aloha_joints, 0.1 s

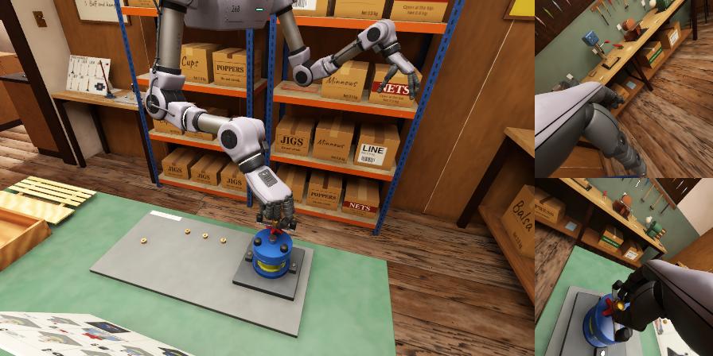R joints -12 13 105 3 -52 13, 437 -356 169, 8 -3 -100, 99 -12 8, 21, tips 15 29 124, 22 65 125, 5 65 125, -11 40 66, -27 37 59. L joints 16 13 113 12 -92 5, 530 326 354, 0 0 -100, -100 0 0, 96, tips 15 12 123, 26 -105 124, 5 -106 125, -16 -106 122, -40 -102 103. Torso joints 668. Base. Camera 679 -793 612, -45 71 -55, 83 55 4
[0.283, 0.224, 1.973, 0.210, -1.601, 0.088, 1.00, 0.015, 0.012, 0.123, 0.026, -0.105, 0.124, 0.005, -0.106, 0.125, -0.016, -0.106, 0.122, -0.040, -0.102, 0.103, -0.201, 0.233, 1.836, 0.054, -0.915, 0.233, 0.22, 0.015, 0.029, 0.124, 0.022, 0.065, 0.125, 0.005, 0.065, 0.125, -0.011, 0.040, 0.066, -0.027, 0.037, 0.059, 0.668, 0.000, 0.000, 0.000]

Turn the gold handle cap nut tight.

[0.283, 0.224, 1.973, 0.209, -1.600, 0.088, 1.00, 0.015, 0.012, 0.123, 0.026, -0.105, 0.124, 0.005, -0.106, 0.125, -0.016, -0.106, 0.122, -0.040, -0.102, 0.103, -0.204, 0.354, 1.837, 0.387, -0.886, -0.070, 0.15, 0.015, 0.033, 0.124, 0.022, 0.062, 0.125, 0.005, 0.061, 0.125, -0.011, 0.040, 0.066, -0.027, 0.037, 0.059, 0.668, 0.000, 0.000, 0.000]
